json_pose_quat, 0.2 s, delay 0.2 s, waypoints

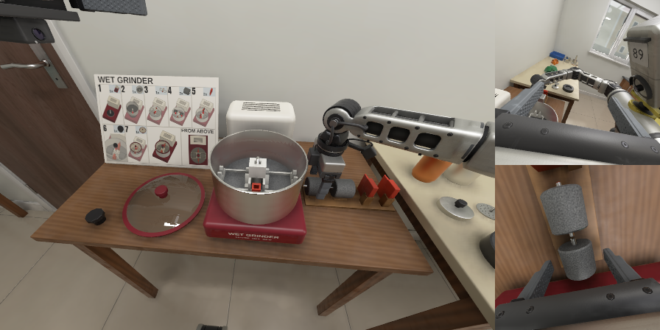R 497 -171 54, 0 0 -100, -100 1 0, 85. L 344 163 451, -4 -100 -7, -99 3 12, 110. Base. Head 4 42. Camera 123 6 447, 74 5 -67, 7 -100 0
{"right": {"position": [0.497, -0.171, 0.054], "rotation": [0.000, 0.703, -0.711, 0.001], "gripper": 0.085}, "left": {"position": [0.344, 0.163, 0.451], "rotation": [0.519, 0.536, -0.498, 0.443], "gripper": 0.110}, "base": [0.000, 0.000, 0.000], "head": [0.071, 0.734]}

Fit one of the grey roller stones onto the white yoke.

{"right": {"position": [0.497, -0.171, 0.040], "rotation": [-0.001, 0.703, -0.711, 0.002], "gripper": 0.052}, "head": [0.060, 0.732]}
